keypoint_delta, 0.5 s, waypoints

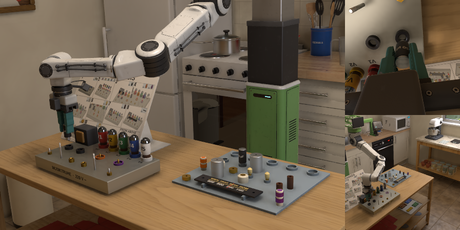R -390 489 1614, 0 100 1, -74 0 67, 24. Base. Camera 608, -1 27 96, 100 5 0

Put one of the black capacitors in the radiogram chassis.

R500515499492500505507501492 B500500500
